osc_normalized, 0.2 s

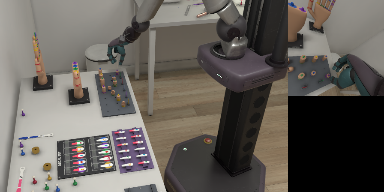R 413 -320 836, 0 0 -100, 55 -83 0, 20, tips 15 29 125, 23 64 125, 6 65 125, -10 40 66, -21 39 60. Base. Camera 923 954 1629, -37 -72 -58, -89 45 1

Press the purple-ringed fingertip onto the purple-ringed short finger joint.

[-0.002, -0.003, 0.002, 0.001, 0.002, -0.083, 0.58, 0.000, 0.000, 0.000, 0.000, 0.000, 0.000, 0.000, 0.000, 0.000, 0.000, 0.000, 0.000, 0.000, 0.000, 0.000, 0.000, 0.000, 0.000]
